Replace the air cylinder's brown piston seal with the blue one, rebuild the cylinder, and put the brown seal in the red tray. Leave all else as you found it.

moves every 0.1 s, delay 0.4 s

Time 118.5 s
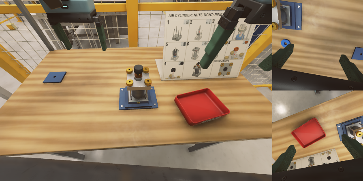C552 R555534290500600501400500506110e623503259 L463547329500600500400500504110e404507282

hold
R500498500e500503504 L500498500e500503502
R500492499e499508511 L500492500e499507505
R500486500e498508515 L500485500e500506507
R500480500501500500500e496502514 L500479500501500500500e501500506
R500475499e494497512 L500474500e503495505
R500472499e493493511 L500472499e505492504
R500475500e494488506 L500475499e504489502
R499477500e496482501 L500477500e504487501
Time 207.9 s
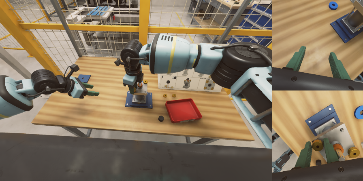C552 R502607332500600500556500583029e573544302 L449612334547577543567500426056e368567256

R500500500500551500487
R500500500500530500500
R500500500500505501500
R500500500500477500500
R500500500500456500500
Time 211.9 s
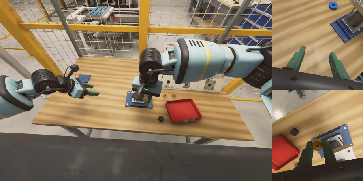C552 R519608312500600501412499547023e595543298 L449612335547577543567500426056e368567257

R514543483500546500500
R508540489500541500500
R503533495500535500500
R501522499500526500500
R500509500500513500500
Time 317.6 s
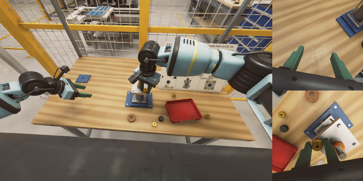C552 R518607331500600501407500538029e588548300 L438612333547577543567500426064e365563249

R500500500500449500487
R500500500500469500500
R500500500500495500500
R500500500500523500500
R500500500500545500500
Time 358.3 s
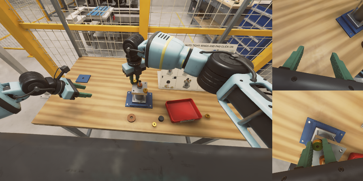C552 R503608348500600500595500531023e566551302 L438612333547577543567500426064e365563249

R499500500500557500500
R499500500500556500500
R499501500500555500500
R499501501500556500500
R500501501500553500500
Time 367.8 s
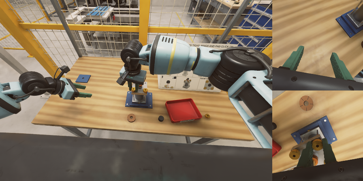C552 R502607332500600501414500551023e573548303 L438612333547577543567500426064e365563250

R499501500500555500500e500498500
R499501500500555500500
R499501501500556500500
R499501501500556500500
R499501501500556500500
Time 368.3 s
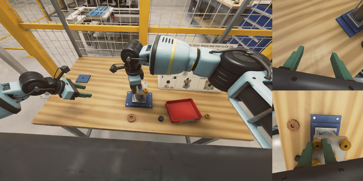C552 R502607332500600500501500600023e573548302 L438612333547577543567500426064e365563250

R499501501501556500500
R500501501501556500500
R500501501500556500500
R500500501500556500500
R500500501500556500500
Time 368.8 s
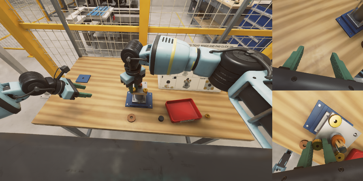C552 R502607332500600501587500549023e573548303 L438612333547577543567500426064e365563250

R500500501500556500500
R500500501501555500500
R501500501500555500500
R501500501500555500500e500497500
R501500501500551500500
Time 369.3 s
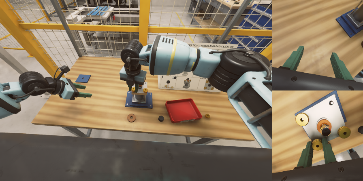C552 R502607332500600500586500449023e573548302 L438612333547577543567500426064e365563249

R501500501500532500500
hold
hold
hold
R501500500500477499510
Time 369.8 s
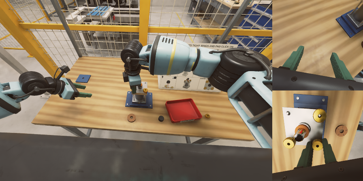C552 R502607332500600501513501401023e574548302 L438612333547577543567500426064e365563250

R501500500500453499506
R501500501500445500500
R500500500500445500500
R500500500500446500500
R500500500500445500500
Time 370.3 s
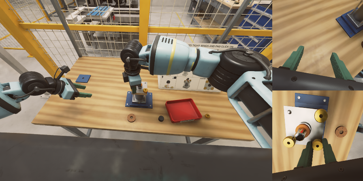C552 R502607332500600501545500411029e573548302 L438612333547577543567500426064e365563249

R500500500500445500500
R500500500500446500500
R500500500500446500500
R500500500500445500500
R500500500500445500500
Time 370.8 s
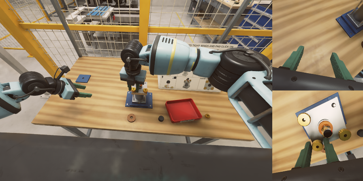C552 R502607332500600501600500494029e573548302 L438612333547577543567500426064e365563249

R500500500499445500500
R500500500499445500500
R499500500500446500500
R500500500500446500500
R500500499500445500500
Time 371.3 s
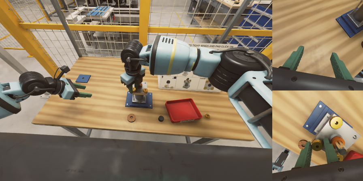C552 R502607332500600500555500584029e573548302 L438612333547577543567500426064e365563249

R500500500500445500500
R500500500500445500500
R500500500500446500500
R500500500500446500500
R500500500499445500500
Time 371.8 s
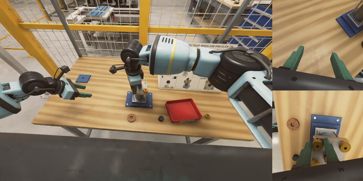C552 R502607332500600501455499589029e573548302 L438612333547577543567500426064e365563249

R500500500499445500500
R500500500500445500500
R500500500500445500500
R500500500500446500500
R500500500500450500487
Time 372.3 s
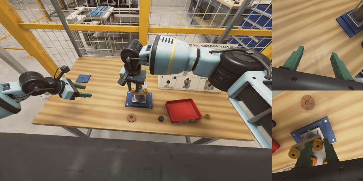C552 R502607332500600500400500506029e573548302 L438612333547577543567500426064e365563249

R500500500500469500500
R500500500500495500500
R500500500500523500500e500496500
R500500500500545500500
R500500500500553500490
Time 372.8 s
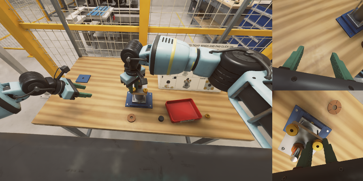C552 R502607332500600500433500426024e573548302 L438612333547577543567500426064e365563249

R500500500500554500500
R500500500500555500500
R500500500500555500500
R500500500500555500500
R500500500500555500500
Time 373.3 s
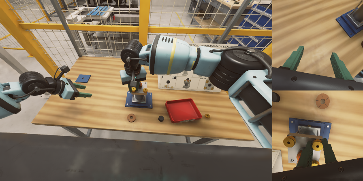C552 R502607332500600500400500493024e573547302 L438612333547577543567500426064e365563249

R500500500500554500500
R500500500500555500500
R500500500500555500500
R500500500500555500500
R500500500500555500500
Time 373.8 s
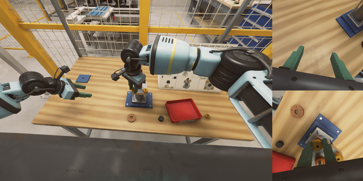C552 R502607332500600500444499583024e573548302 L438612333547577543567500426064e365563249

R500500500500554500500
R500500500500554500500
R500500500500555500500e500497500
R500500500500555500500
R500500500500555500500
